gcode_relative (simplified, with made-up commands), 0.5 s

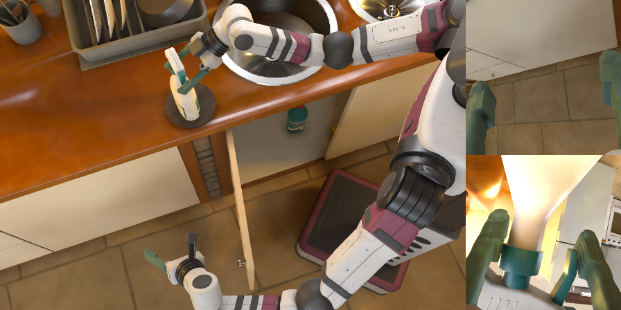R 662 89 1112, 50 66 -56, -79 61 0, 64. L 505 464 969, 70 -29 -66, -60 -73 -32, 100. Camera 235 545 2185, 18 -29 -94, -90 -44 -4

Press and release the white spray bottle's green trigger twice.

T1 G91 G1 X1.9 Y-0.8 Z0.0 A-0.9 B-1.1 C0.0 S52.2
